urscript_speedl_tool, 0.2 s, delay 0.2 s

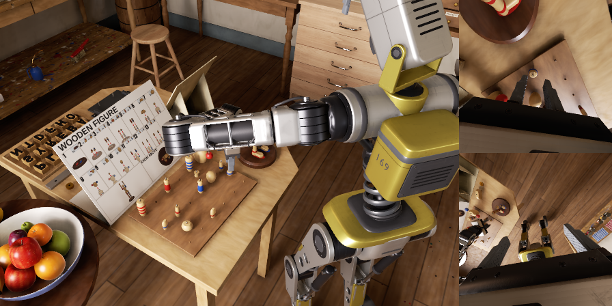R 393 437 1089, 0 100 0, 96 0 27, 110. L 4 912 924, 0 100 0, 18 0 -98, 33. Base. Camera 983, 0 68 73, 100 0 0

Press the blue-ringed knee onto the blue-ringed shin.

speedl(in_tool([0.000, 0.000, 0.000, 0.00, 0.00, 0.00]), a=5) # right
rq_move(0) # right
speedl(in_tool([0.000, -0.002, 0.043, 0.00, 0.00, 0.00]), a=5) # left
rq_move(179) # left
set_base([0.000, 0.000, 0.00])
